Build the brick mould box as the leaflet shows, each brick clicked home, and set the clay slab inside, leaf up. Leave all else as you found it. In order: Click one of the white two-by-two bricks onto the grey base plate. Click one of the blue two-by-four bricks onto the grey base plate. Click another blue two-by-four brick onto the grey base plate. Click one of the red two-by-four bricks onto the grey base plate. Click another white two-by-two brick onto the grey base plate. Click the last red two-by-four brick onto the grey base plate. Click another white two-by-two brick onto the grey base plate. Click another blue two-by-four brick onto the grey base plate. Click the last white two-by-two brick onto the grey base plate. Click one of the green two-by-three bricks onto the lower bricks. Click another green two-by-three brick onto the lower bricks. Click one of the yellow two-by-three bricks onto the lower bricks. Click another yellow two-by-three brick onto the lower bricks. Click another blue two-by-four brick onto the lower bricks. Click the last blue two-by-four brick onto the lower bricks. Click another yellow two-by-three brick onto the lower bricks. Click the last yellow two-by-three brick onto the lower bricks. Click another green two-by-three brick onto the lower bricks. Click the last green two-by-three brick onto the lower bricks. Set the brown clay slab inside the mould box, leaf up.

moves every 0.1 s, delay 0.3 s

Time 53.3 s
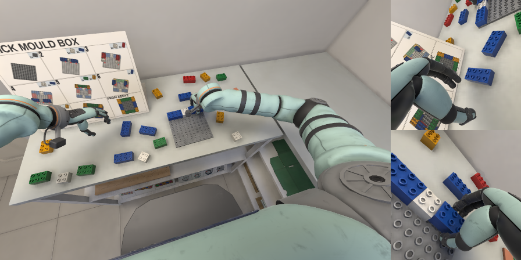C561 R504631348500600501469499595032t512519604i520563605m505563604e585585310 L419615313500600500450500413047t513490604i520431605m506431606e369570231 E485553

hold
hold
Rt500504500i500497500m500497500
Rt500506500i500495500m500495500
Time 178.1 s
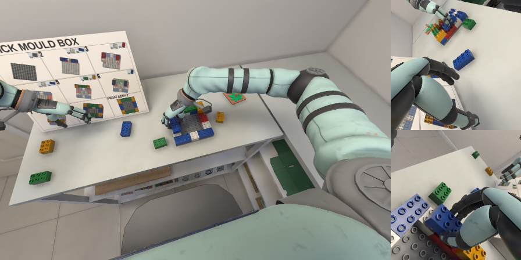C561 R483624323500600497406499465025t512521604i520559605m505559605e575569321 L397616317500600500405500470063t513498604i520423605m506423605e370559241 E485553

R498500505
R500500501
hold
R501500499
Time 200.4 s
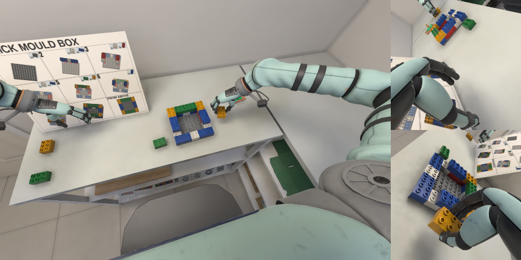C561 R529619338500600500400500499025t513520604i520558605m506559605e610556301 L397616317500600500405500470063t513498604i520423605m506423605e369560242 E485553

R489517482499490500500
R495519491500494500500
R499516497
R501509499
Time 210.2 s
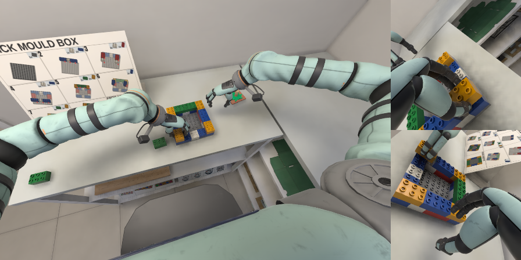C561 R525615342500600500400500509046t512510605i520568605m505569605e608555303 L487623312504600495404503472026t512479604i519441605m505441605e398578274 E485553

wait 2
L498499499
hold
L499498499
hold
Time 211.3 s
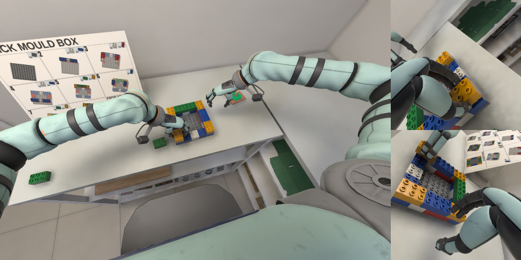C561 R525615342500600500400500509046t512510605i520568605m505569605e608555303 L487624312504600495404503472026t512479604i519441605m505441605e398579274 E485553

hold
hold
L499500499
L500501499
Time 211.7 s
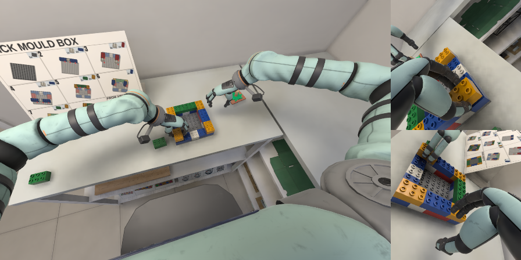C561 R525615342500600500400500509046t512510605i520568605m505569605e608555303 L486625313503600495405502468026t512479604i519441605m505441605e398579274 E485553

L500501499
L499501499
L499503499
L499506499
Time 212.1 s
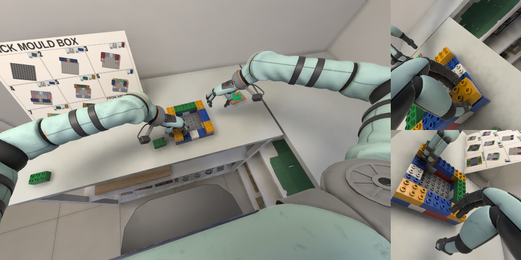C561 R525615342500600500400500509046t512510605i520568605m505569605e608555303 L486625313503600495405502468026t512479604i519441605m505441605e398579274 E485553

L499509499
L499511499
L499509499
hold
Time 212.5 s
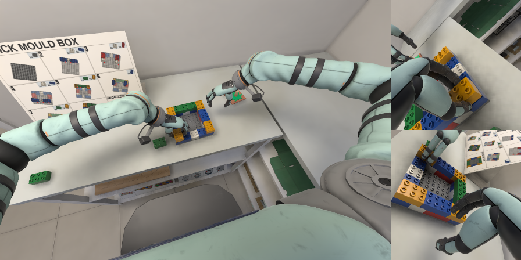C561 R525615342500600500400500509046t512510605i520568605m505569605e608555304 L486626313504600495405502468026t512479604i519441605m505441605e398580274 E485553

hold
L499503499t502478493i499511498m500510497
L499499499t501492498i500504499m500504499
L499498499t500501500i500499500m500499500
Lt500501500i500499500
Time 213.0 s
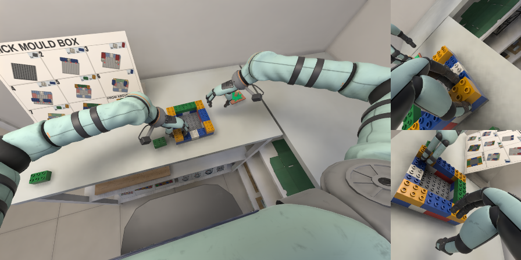C561 R525615342500600500400500509046t512510605i520568605m505569605e608555304 L486627314504600495405502468026t512479604i519441605m505441604e398581274 E485553

L499497498t500501500i500498500m500498500
L499493498t500502500i500498500m500498500
L500485498t500507500i500494500m500494500
L498478498500498500500t500506500i500496500m500496500
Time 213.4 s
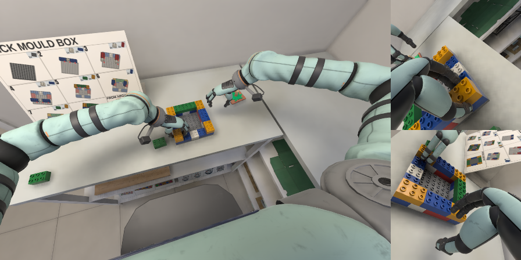C561 R525615342500600500400500509046t512510605i520568605m505569605e608555303 L486626313504600495405502468030t513481604i520439605m506439605e398580274 E485553

L486476497500493500500t500509500i500491500m500492500
L472479495500488500500i500494500
L459487492500485500500i500496500
L450495490500482500500
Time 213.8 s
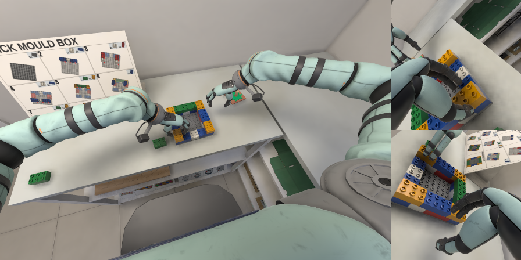C561 R525615342500600500400500509046t512510605i520568605m505569605e608555303 L486621313503600495406502467039t513486604i520435605m506435605e397576275 E485553

L447499488500481501500
L447500487500482501500
L447500487500482501500
L447499486500481501500
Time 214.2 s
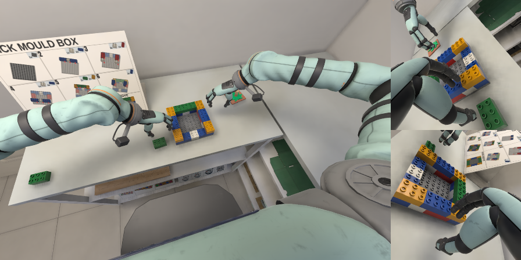C561 R525615342500600500400500509046t512510605i520568605m505569605e608555303 L469615310504600497416502446050t512492604i520429605m506429605e383570263 E485553

L448499484500481501500
L448500483500481501500
L448500483500481501500
L449499482500481501500
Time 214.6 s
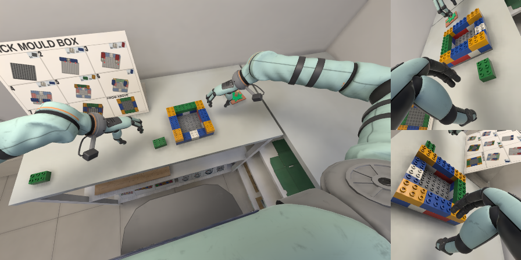C561 R525615342500600500400500509046t512510605i520568605m505569605e608555303 L446615305504600498434502424050t512492604i520429605m506429605e370564243 E485553

L450499480500482502500
L450499479500482502500
L450499478499481501500
L451499477499481501500
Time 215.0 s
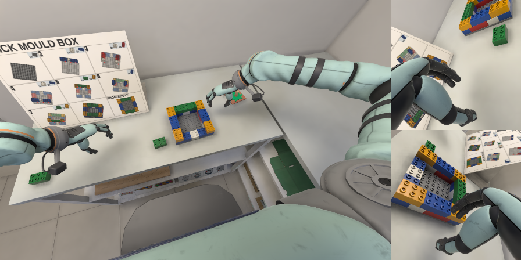C561 R525615342500600500400500509046t512510605i520568605m505569605e608555304 L423615297504600500459502409050t512492604i520429605m506429605e365552222 E485553

L451500476500481501500
L452499476500481501500
L455499476499482501500
L459501476499483501500
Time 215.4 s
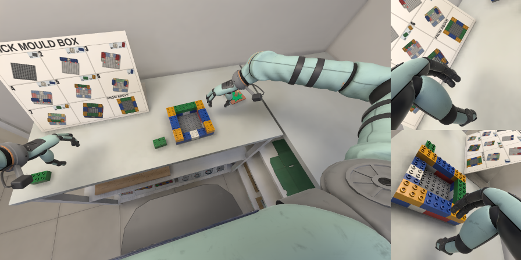C561 R525615342500600500400500509046t512510605i520568605m505569605e608555304 L400616288502600500487501401050t512492604i520429605m506429605e368535207 E485553

L466507479500485501500
L475513484500488501500
L486517491499492501500
L495516496499495501500
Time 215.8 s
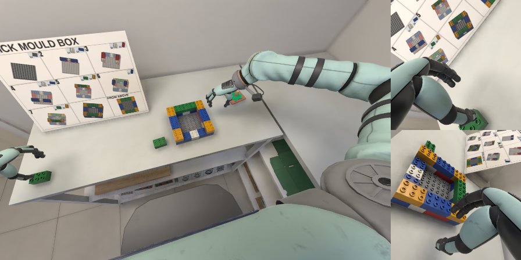C561 R525615342500600500400500509046t512510605i520568605m505569605e608555304 L380616278502600500515500401050t512492604i520429605m506429605e373522201 E485553

L499509498500497501500
L501502499
hold
hold
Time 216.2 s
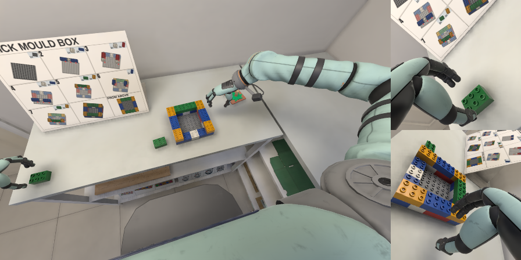C561 R525615342500600500400500509046t512510605i520568605m505569605e608555304 L372623273501600500528500404050t512492604i520429605m506429605e372525201 E485553

hold
hold
L501499498
L502499498
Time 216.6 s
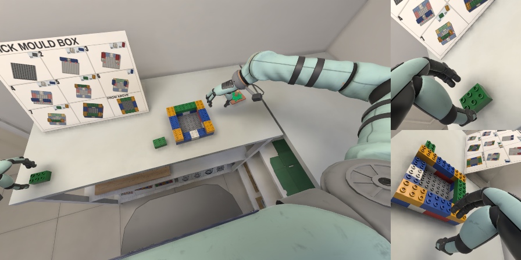C561 R525615342500600500400500509046t512510605i520568605m505569605e608555304 L372624273500600500529500404050t512492604i520429605m506429605e372526201 E485553

hold
hold
hold
L500505500t500498500i500501500m500501500
L500512501500501500500t500492500i500504500m500502500
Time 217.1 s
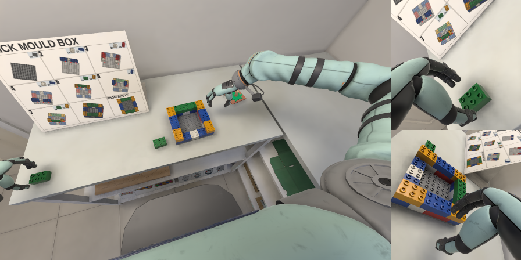C561 R525615342500600500400500509046t512510605i520568605m505569605e608555304 L373624273500600500529500404050t512492604i520429605m506429605e372526201 E485553

L500515501t500497500i500503500
L500514500t500496500
L500510499t501488499i500506500m500506500
L500505499t500496500i500505500m500504500
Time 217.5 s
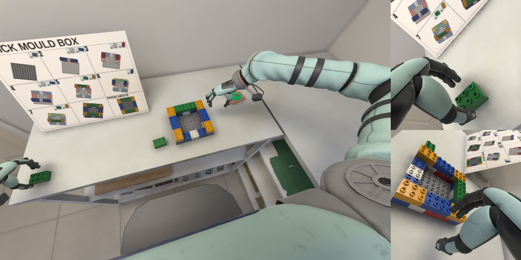C561 R525615342500600500400500509046t512510605i520568605m505569605e608555304 L373627274500600500528500404048t513490604i520430605m506430605e371528202 E485553

L501502499t500497500m500504500
Lt500498500i500504500m500504500
Li500504500
Lt500497500i500504500m500504500
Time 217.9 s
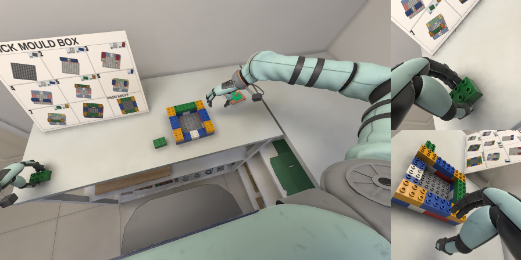C561 R525615342500600500400500509046t512510605i520568605m505569605e608555304 L372632274500600500528500404034t513481604i520436605m506434605e369533203 E485553

Lt500502500i500499500m500504500
L500497499
L501488499t500494499i500503500m500502500
L502478499500499500500t501480495i499510498m499506498
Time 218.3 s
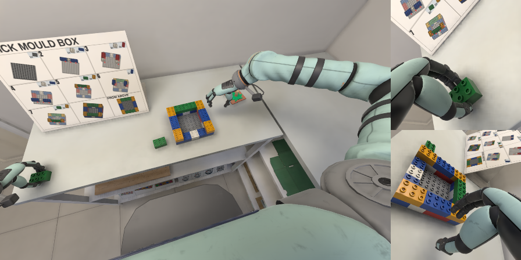C561 R525615342500600500400500509046t512510605i520568605m505569605e608555304 L373632274500600500528500404030t513481604i520439605m506438605e369533204 E485553

L506471503t503470489i499515496m499511496
L512467508t503471489i499515496m499513495
L523470516t503471489i499516496m500514495
L531476521
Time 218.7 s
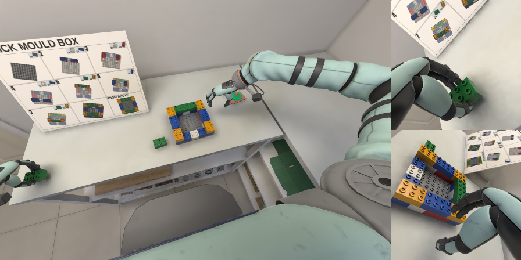C561 R525615342500600500400500509046t512510605i520568605m505569605e608555304 L373626274500600500529500404027t513479604i520440605m505440605e371529202 E485553

L522486514t503472489
hold
hold
hold
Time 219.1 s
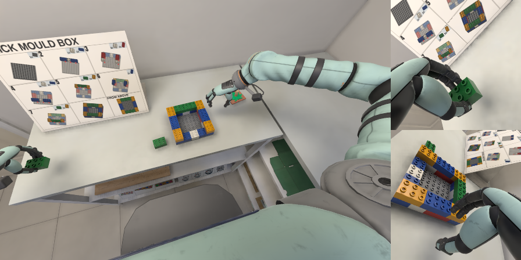C561 R525615342500600500400500509046t512510605i520568605m505569605e608555304 L382615281500600500529500404026t513478604i521441605m506440605e372526202 E485553

hold
L519497512500499500500
L539496524501499500500
L545496527501499499500
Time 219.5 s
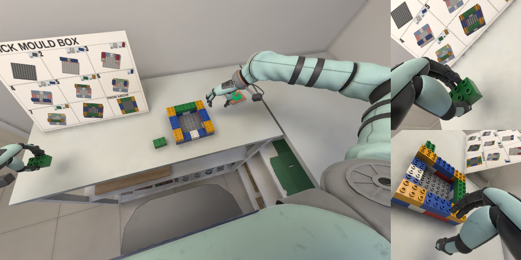C561 R525615342500600500400500509046t512510605i520568605m505569605e608555304 L384615282500600500529500404026t512478604i521441605m506440605e371526203 E485553

L546498526501499499500e489544537
L547498525501499500500e494545545
L548498523501499500500e500545549
L548499521e508542553
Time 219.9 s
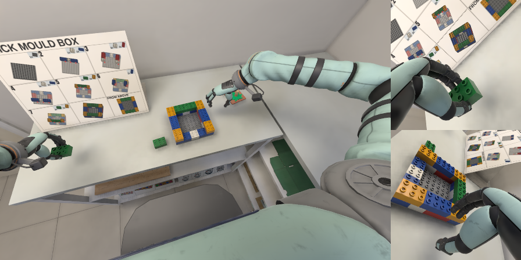C561 R525615342500600500400500509046t512510605i520568605m505569605e608555304 L399614292501600500530500405026t512479604i521441605m506440605e367538210 E485553

L549498520501499500500t505471489i497515495e514536555
L549498519
L550498517501499500500
L550498515501499499500
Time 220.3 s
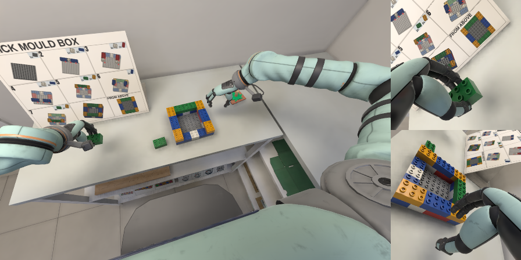C561 R525615342500600500400500509046t512510605i520568605m505569605e608555304 L420614302502600501532501405026t512479604i521441605m506440605e367557231 E485553

L550498514
L551499513501499500500
L551499511
L551498509501499499500
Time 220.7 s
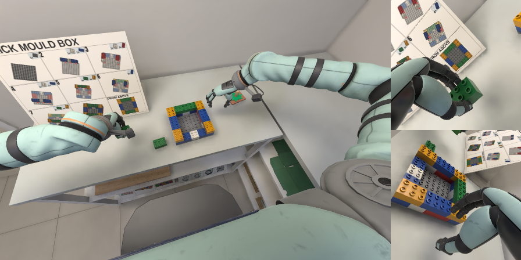C561 R525615342500600500400500509046t512510605i520568605m505569605e608555303 L442614310502600502533501406026t514479604i520440605m506440605e378570256 E485553

L552498508
L552498506501499499500
L551498505
L552498503501500499500
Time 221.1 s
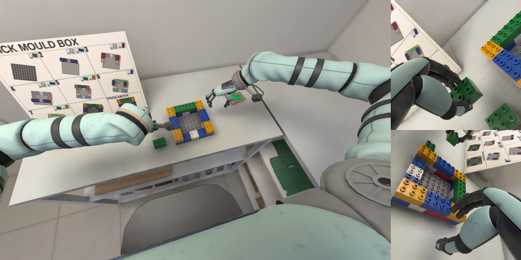C561 R525615342500600500400500509046t512510605i520568605m505569605e608555303 L465614316503600503535502406026t514479604i520440605m506440605e396574275 E485553

L551498502501499499500
L547499501t502471489
L543502499
L530511499
